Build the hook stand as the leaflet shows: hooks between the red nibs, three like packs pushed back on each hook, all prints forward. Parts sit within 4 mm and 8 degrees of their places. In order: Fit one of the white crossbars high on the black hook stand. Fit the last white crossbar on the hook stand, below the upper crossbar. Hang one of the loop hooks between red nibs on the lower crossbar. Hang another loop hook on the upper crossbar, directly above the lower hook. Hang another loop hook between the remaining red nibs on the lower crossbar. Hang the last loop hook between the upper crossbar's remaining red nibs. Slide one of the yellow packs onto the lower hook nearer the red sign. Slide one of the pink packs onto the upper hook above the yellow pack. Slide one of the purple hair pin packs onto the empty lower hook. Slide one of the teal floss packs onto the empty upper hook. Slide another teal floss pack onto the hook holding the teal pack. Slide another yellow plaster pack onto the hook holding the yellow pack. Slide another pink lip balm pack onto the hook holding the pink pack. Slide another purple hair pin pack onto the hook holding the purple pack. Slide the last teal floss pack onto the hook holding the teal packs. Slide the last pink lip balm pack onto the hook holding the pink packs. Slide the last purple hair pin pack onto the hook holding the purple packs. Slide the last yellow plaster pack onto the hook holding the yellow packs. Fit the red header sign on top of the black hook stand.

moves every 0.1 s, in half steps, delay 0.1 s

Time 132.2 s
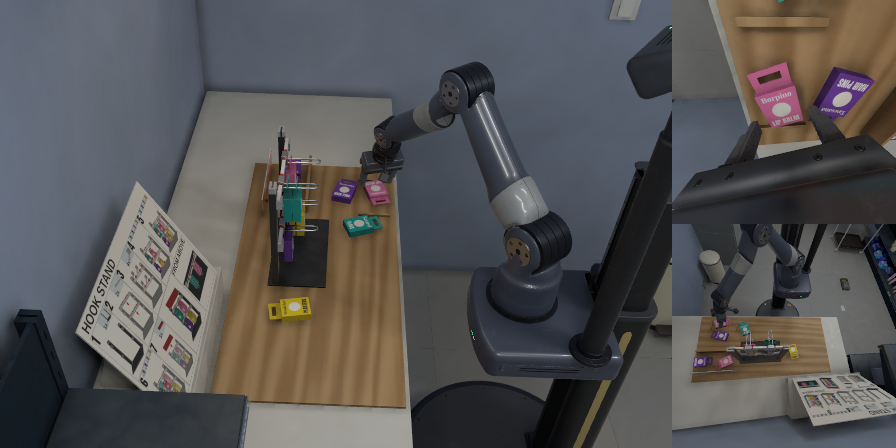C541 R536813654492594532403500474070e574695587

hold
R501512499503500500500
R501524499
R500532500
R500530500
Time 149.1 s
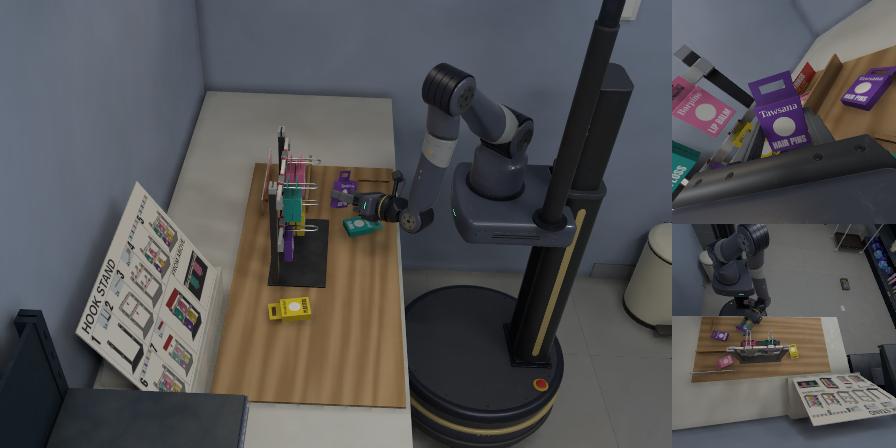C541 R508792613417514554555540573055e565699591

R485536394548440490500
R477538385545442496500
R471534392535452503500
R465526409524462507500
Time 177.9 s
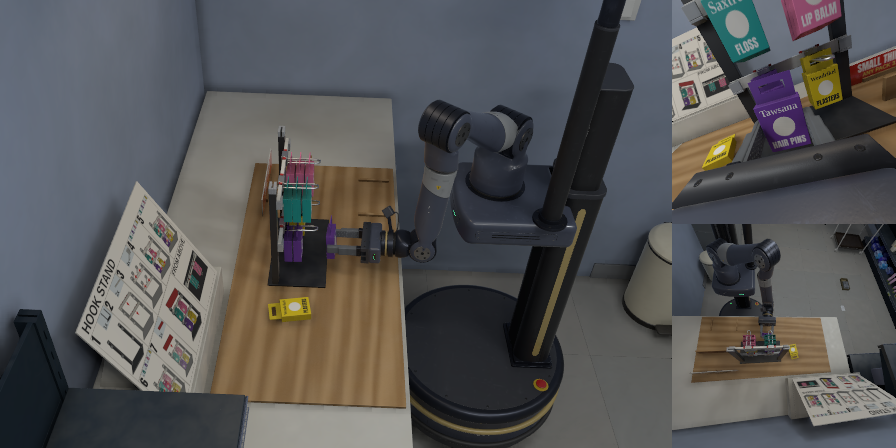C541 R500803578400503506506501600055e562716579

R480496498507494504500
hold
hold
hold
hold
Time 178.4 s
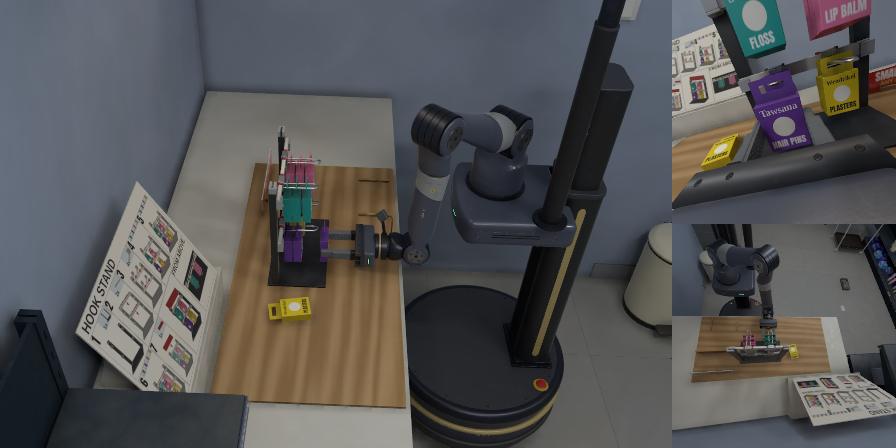C541 R497803577400501504504498600055e560717580

hold
hold
R500498503
hold
R500500503
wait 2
R493498502499498501500
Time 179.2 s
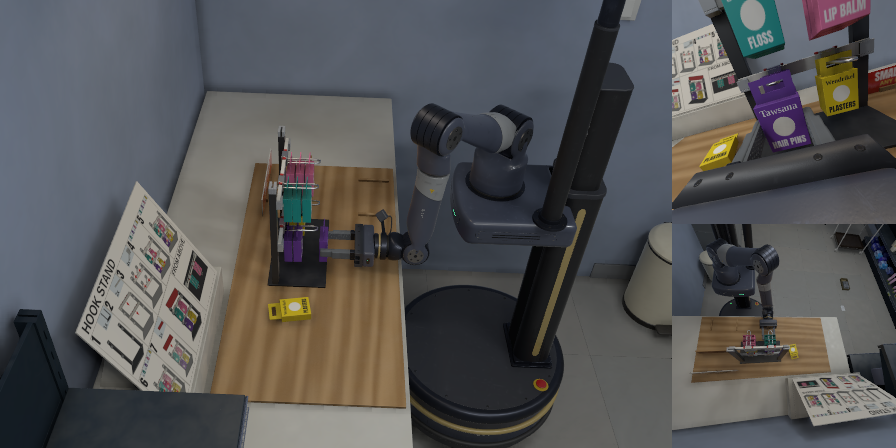C541 R497803578400501504504498600055e560717580

R484498502497498503500
R472498503
R462498502
R460500504
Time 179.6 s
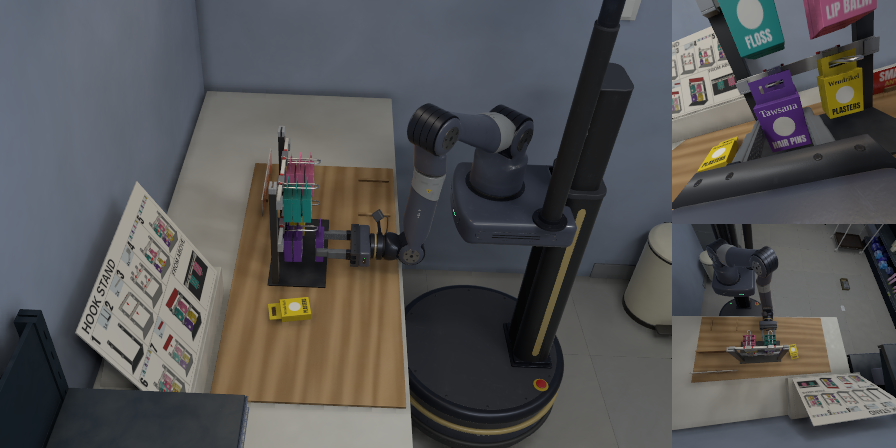C541 R494803578400500503503500600055e558718582

R469500504
R483500503
R494502503500500500511
hold
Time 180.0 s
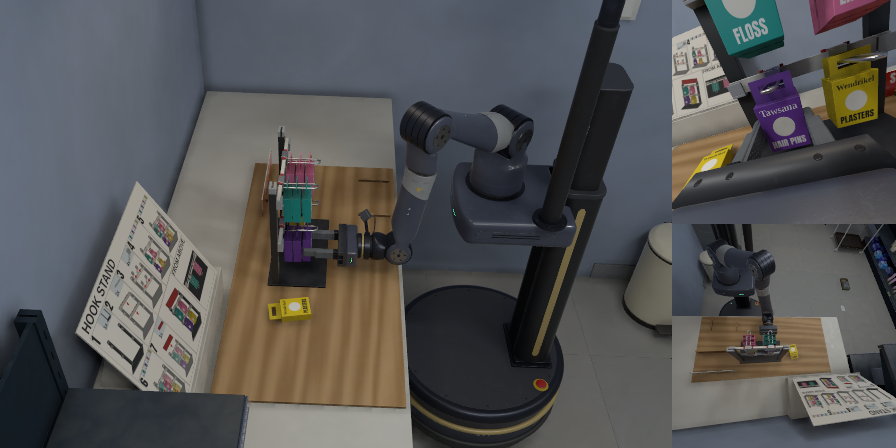C541 R487803578400500503503500600055e554719585

hold
hold
hold
hold
R510498501
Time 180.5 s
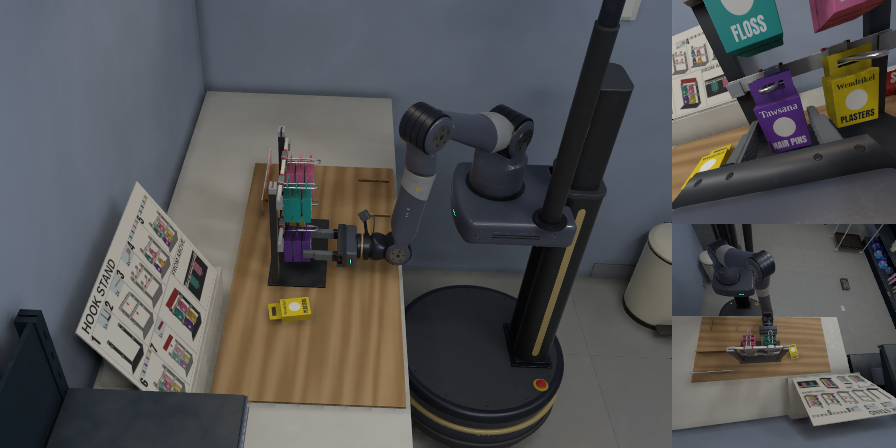C541 R486803578400500503503499600066e554719585

R521498501
R537498499
R545498496503502500504
R539494482520518500500
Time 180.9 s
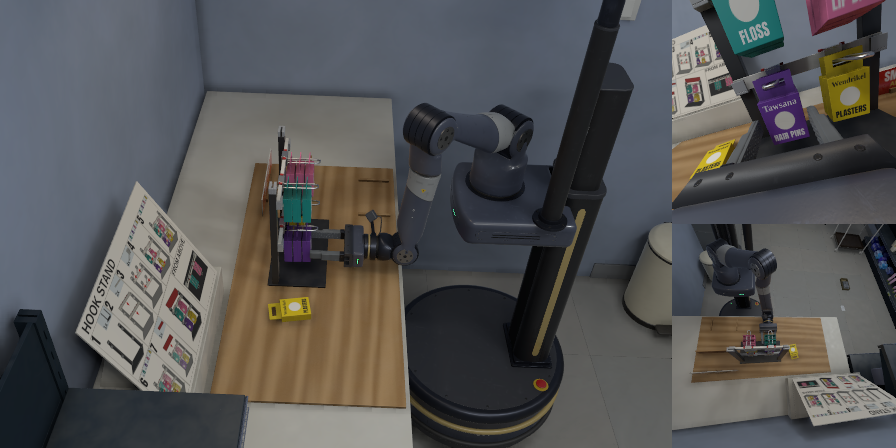C541 R492803578400500503503499600066e556719583

R527492465535538495500
R507494457535554484500
R492498459525562471500
R486504462512558456500
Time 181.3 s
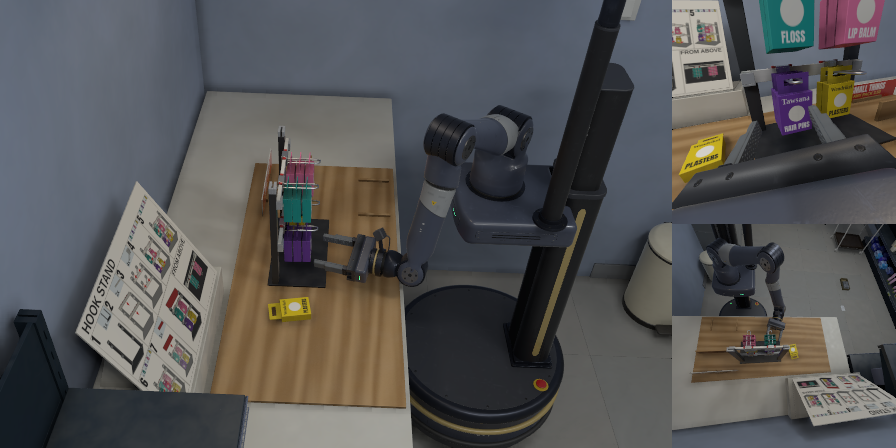C541 R496802570406503534532476592070e566719573

R491508463502550443500
R491508463490538435500
R491512463481528430500
R491514463476514427500
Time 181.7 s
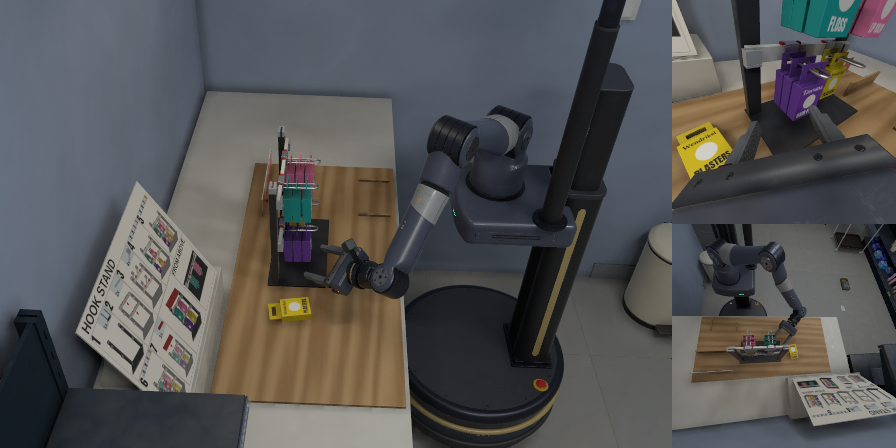C541 R493804561432540562547458578070e568719572

R492514462471502429500
R491512458464492433500
R489512454459486436500
R488512452455478440500
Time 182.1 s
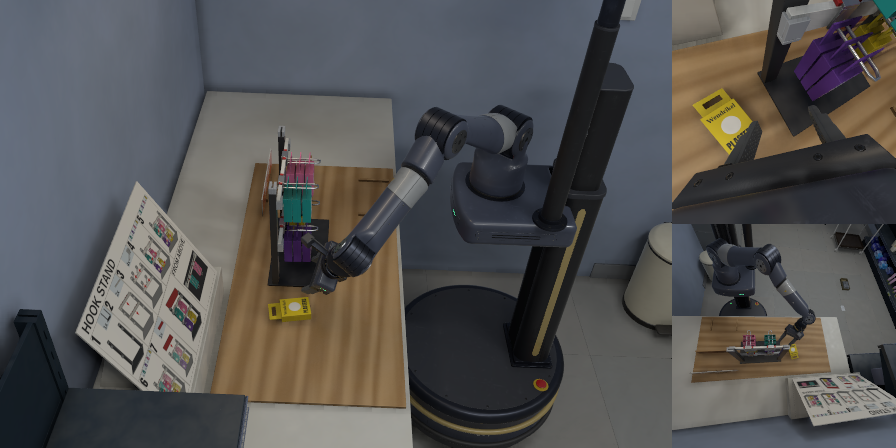C541 R491807552465580548524458587070e562718578

R488514452452470446500
R488516455454470459500
R488520461458472468500
R494520475470480477500
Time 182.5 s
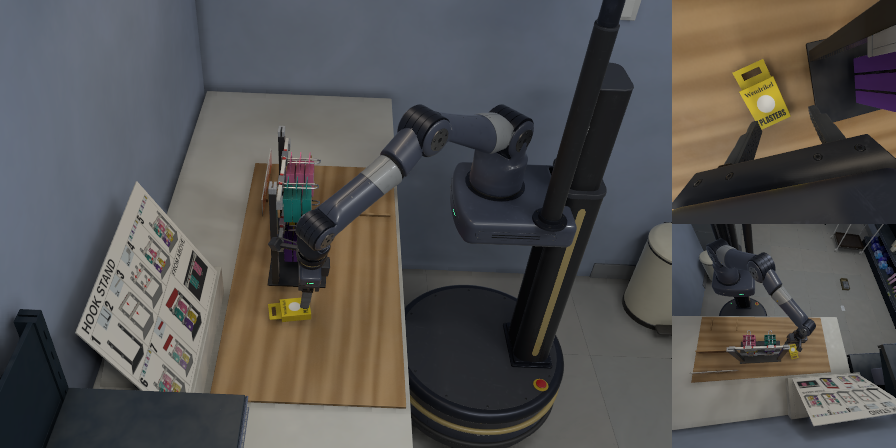C541 R487811541492599513494487599070e554721584

R500518489481488485500
R503510497491494495500
hold
hold
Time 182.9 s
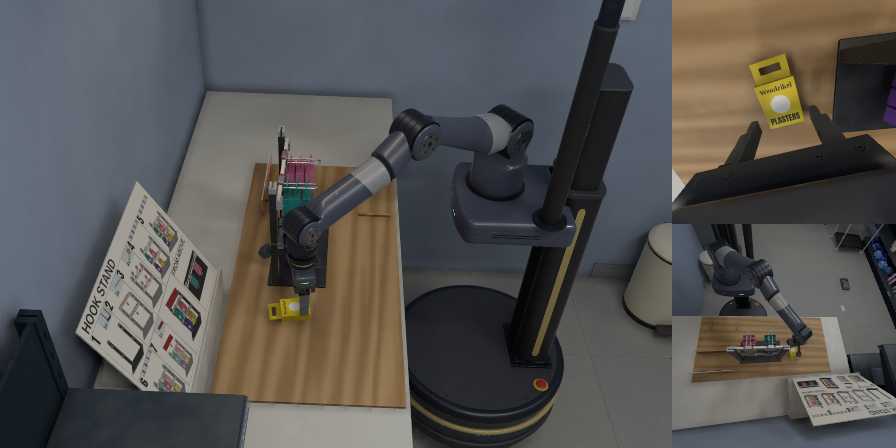C541 R487814538500600500484500599070e549725587

hold
hold
R503510503
R503524503
R503532503
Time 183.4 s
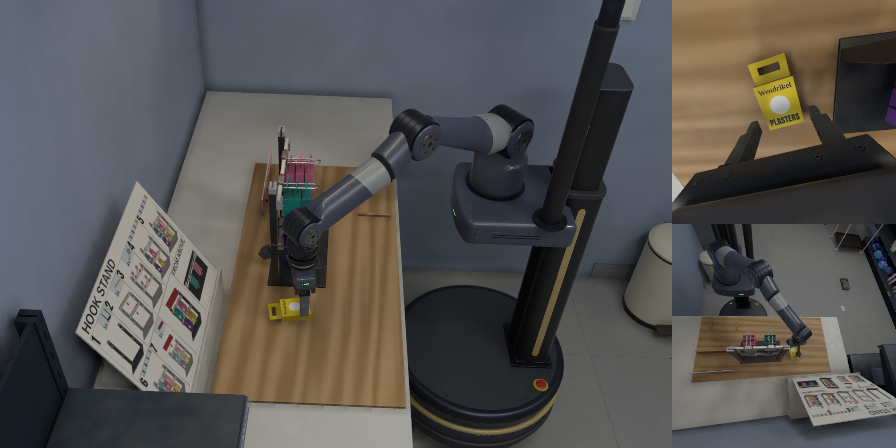C541 R487816538500600501485499599070e549726587

R501528501
R503522503
R501512501
hold
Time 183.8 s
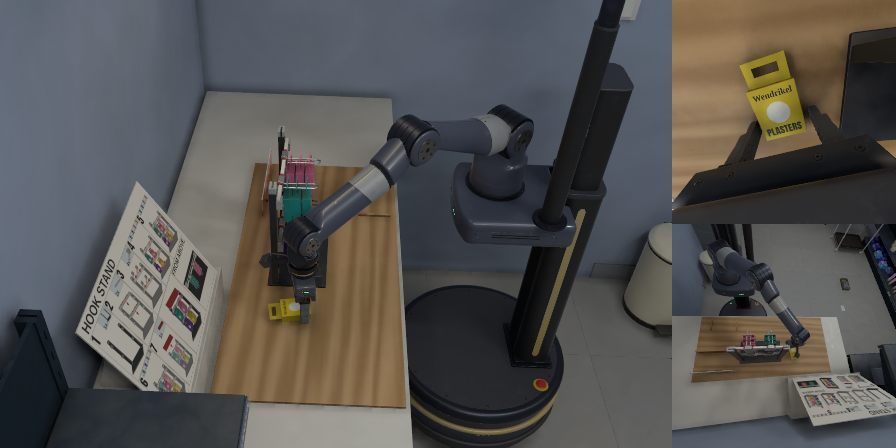C541 R487822538500600501485499599070e548729586

hold
R501498501500500500483
hold
hold
hold
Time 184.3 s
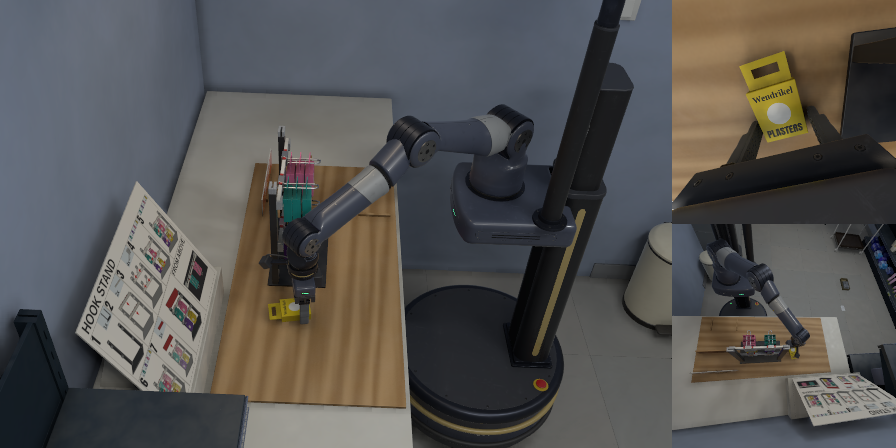C541 R487822538500600501485499599061e548730586

hold
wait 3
R504498501
hold
hold
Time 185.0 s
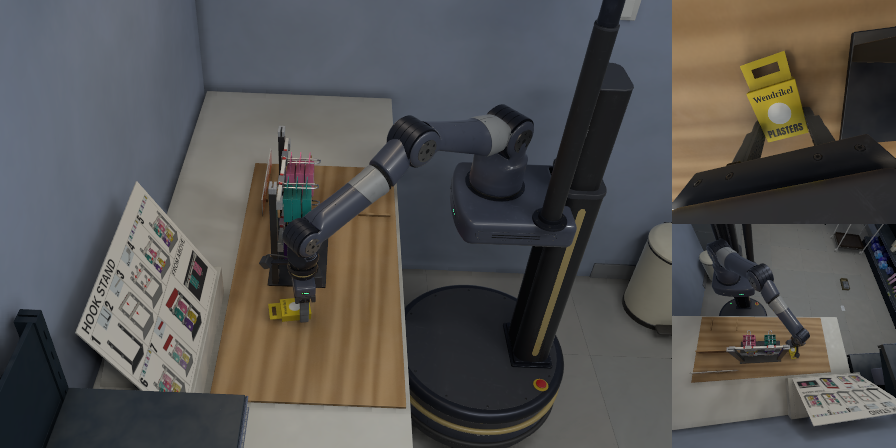C541 R487822538500600501485499599055e548729586

hold
R501488501
R501478501
R501460501
R506446506504502504500
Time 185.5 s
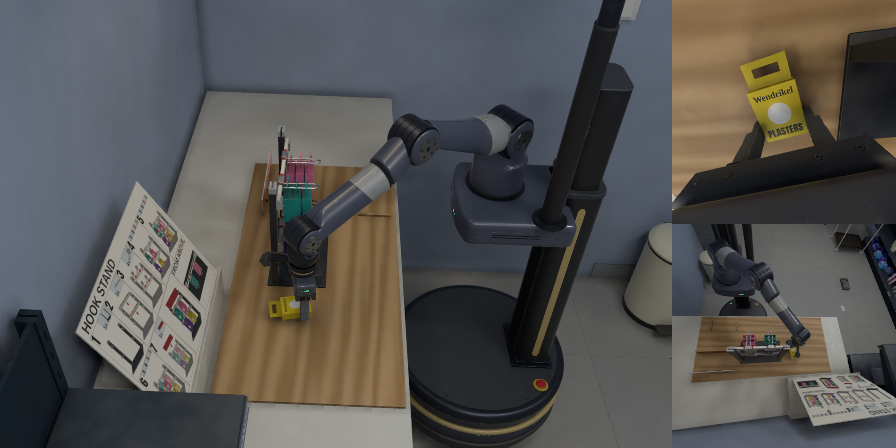C541 R487819538500600501485499599055e549728586

R522430518523514516500
R539424532543524533500
R552438547553526543500
R557460560555524547500
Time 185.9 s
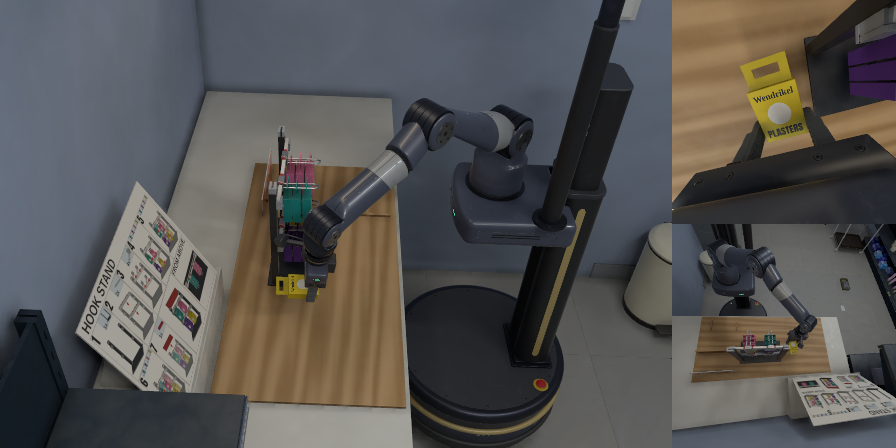C541 R494804544482594528501472596055e560714583

R552476564554520551500
R547484564549514555500
R538488564545504560500
R533490564542496563500
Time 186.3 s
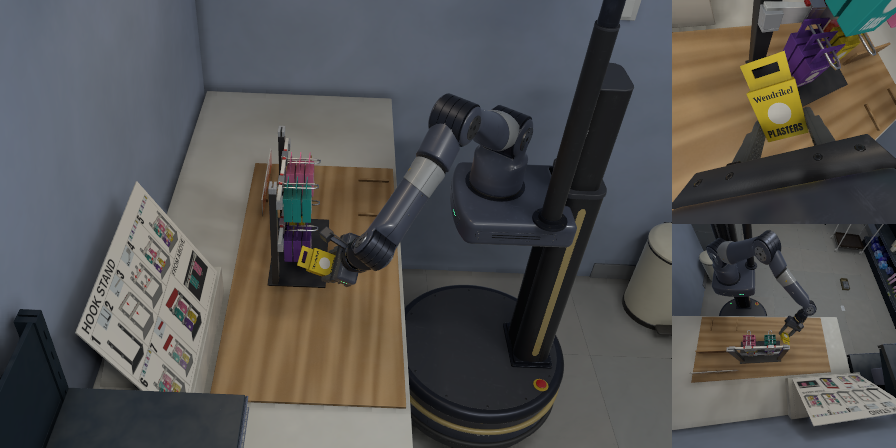C541 R503800556457569558525448581055e568710578

R527494564538486564500
R523496563533476564500
R516498565525464560500
R512502569518456556500
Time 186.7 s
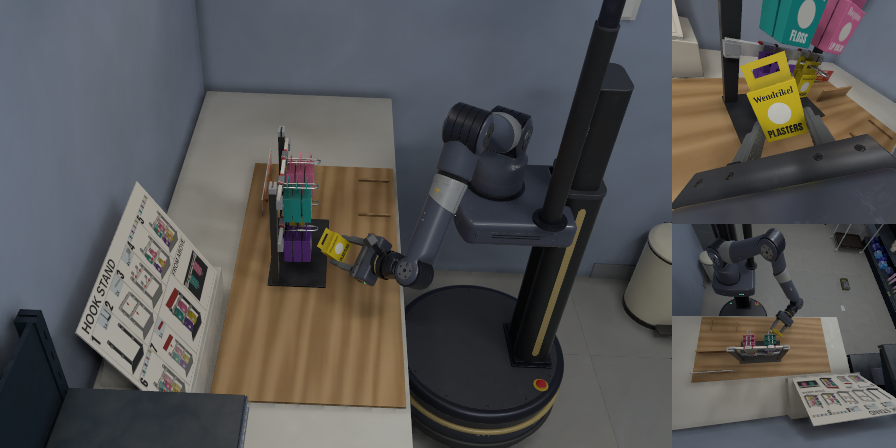C541 R508799570425524562541444572055e575711572

R505508573504448545500
R496516579489440534500
R485524585471444519500
R477532588454452508500
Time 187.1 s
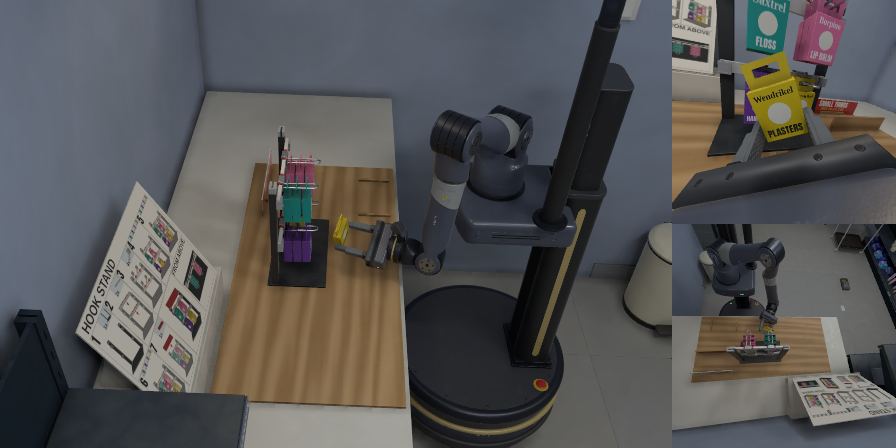C541 R508801586403499526524457587055e569717573

R469528579448468503500
R463522562450480500500
R466512539462490502500
R475506520477496503500
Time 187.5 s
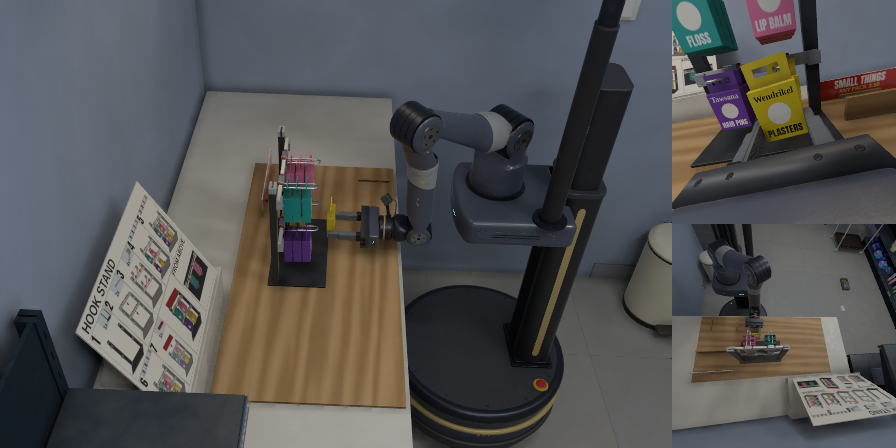C541 R501807602400502505505492600055e550722589

R487500507
R497498503499498501500
hold
hold
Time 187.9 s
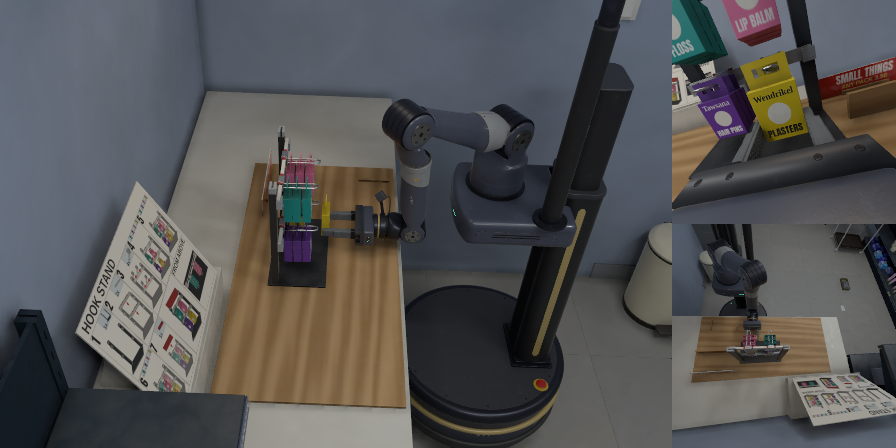C541 R498808603400501503503498600055e546723594

hold
R493496502499500501500
R483494500
R470496502
R462498502
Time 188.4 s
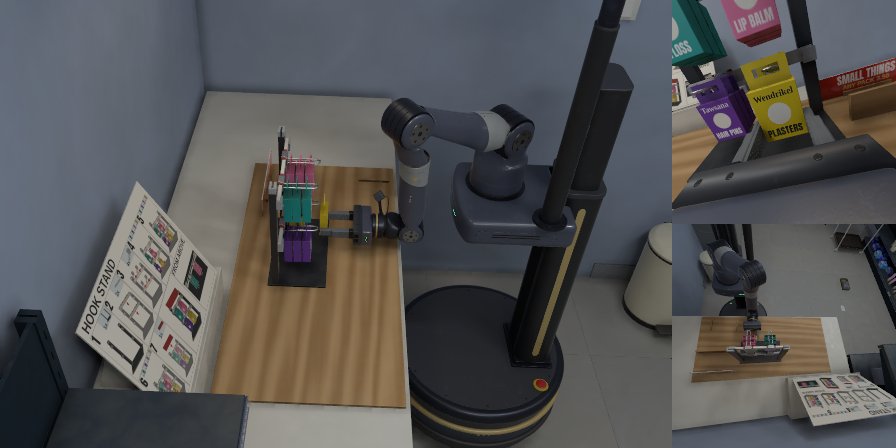C541 R497807603400501503503499600055e545723595

R462500502
R468500502
R480500503
R493502504497500500511
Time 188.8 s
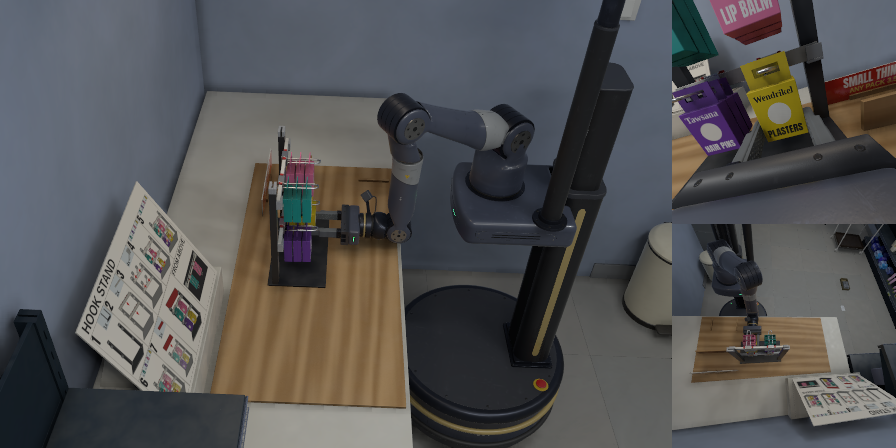C541 R488807603400500503503499600055e543722599

hold
R501500501500500500500
hold
hold
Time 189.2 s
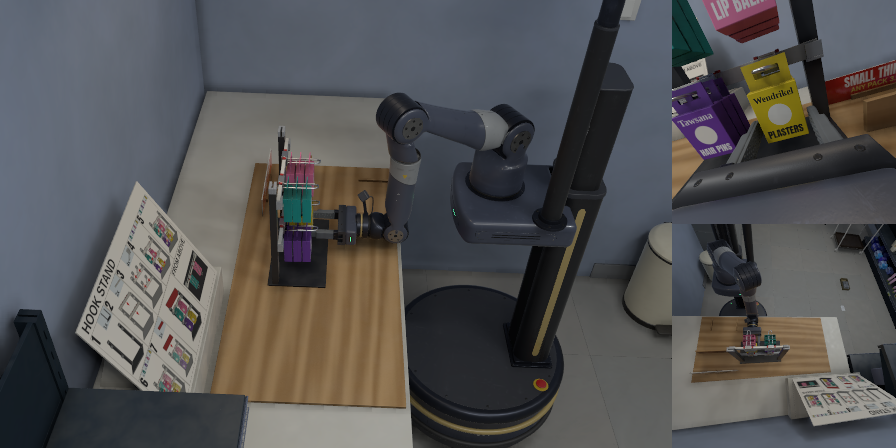C541 R487808603400501503503500600066e542723599

hold
R511498500
R523498499
R537498502
R548494505500500500460
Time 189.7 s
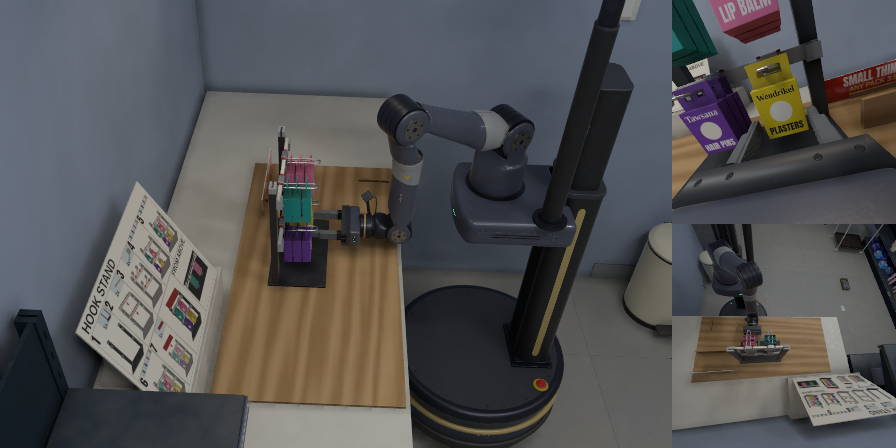C541 R492808603400501503503500600066e543723597

R560470516503500497460
R562440531501502496460
R539412554490518504500
R513392570476538516500
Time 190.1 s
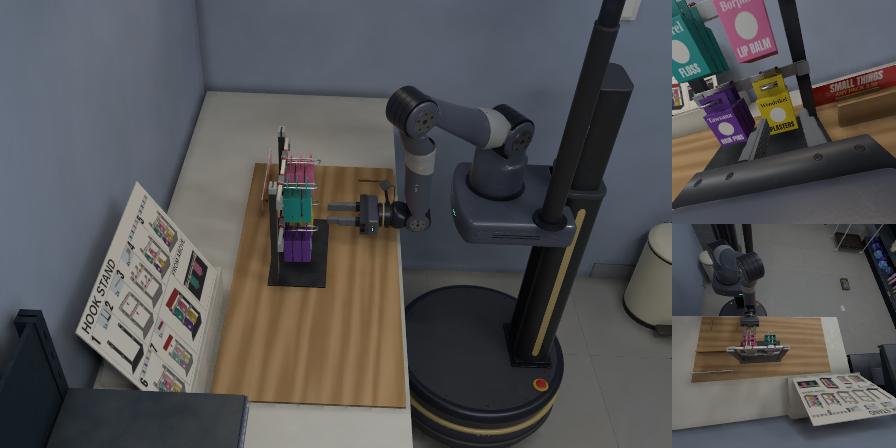C541 R502799607400503505505499600039e547716596

R498392575464550526500
R495398575455554532500
R493412568451552534500
R492424564449552537500
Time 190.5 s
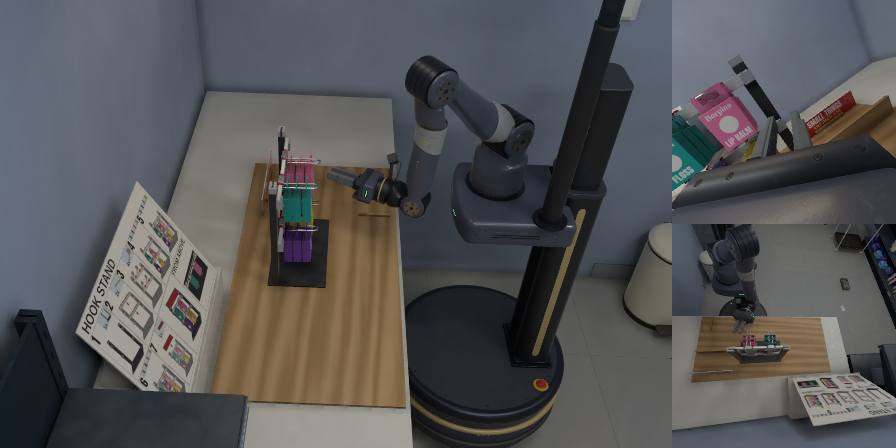C541 R502777623409490541536530588021e557699601

R491436558450550538500
R491444553450548538500
R491448550447548538500
R493454545447546538500
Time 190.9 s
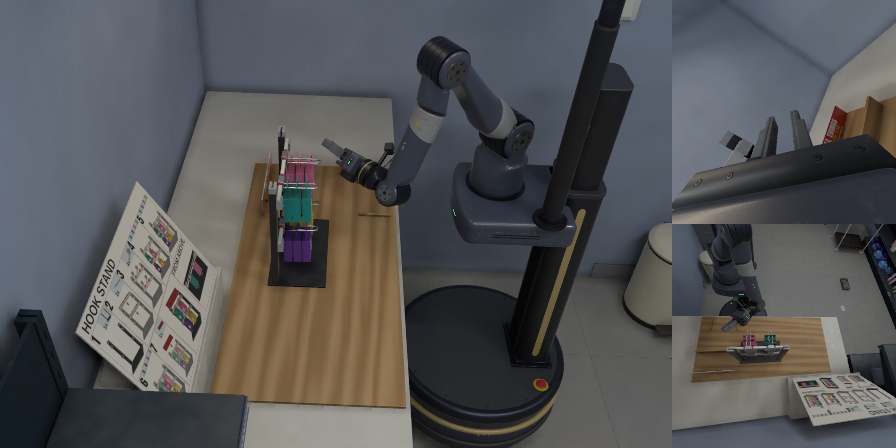C541 R499762636438492578548574546021e564689608

R490460543447544538500
R488464541449544539500
R487468540449542539500
R485472536449542539500
